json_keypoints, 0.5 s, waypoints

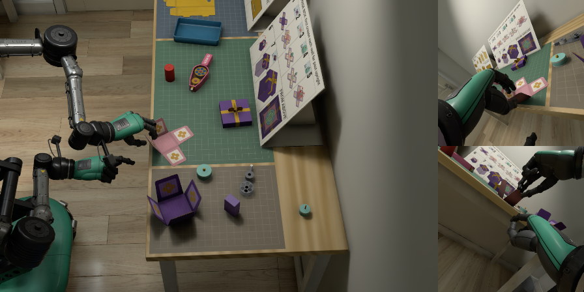R 474 33 737, 58 4 -81, 81 3 58, 0, tips 33 78 95, 29 110 121, 5 40 64, -10 38 59, -22 38 55. L 580 69 864, 37 22 -90, -77 -47 -43, 18, tips 15 -32 123, 24 -65 125, 6 -65 125, -10 -40 65, -22 -39 59. Base. Camera 719 -888 2154, 4 58 -81, 100 -6 1
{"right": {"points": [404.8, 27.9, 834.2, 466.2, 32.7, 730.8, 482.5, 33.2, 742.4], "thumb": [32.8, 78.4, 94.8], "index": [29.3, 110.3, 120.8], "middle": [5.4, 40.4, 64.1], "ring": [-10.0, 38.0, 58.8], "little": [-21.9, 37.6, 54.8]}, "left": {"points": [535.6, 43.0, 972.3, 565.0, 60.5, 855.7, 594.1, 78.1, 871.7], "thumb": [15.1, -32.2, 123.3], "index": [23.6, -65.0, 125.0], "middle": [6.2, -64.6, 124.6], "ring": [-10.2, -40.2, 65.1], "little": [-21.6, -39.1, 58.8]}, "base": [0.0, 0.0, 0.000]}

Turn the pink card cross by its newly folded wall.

{"right": {"thumb": [32.9, 78.4, 95.5], "index": [29.2, 110.3, 121.4], "middle": [5.4, 40.4, 63.4], "little": [-21.7, 37.7, 54.7]}, "left": {"points": [539.7, 44.7, 958.6, 568.3, 61.4, 841.5, 599.4, 79.8, 858.6], "thumb": [15.4, -29.2, 124.8], "index": [23.4, -64.6, 125.7], "middle": [6.2, -64.2, 125.1], "ring": [-10.1, -40.3, 65.8], "little": [-21.2, -39.2, 59.3]}, "base": [0.0, -0.2, 0.000]}
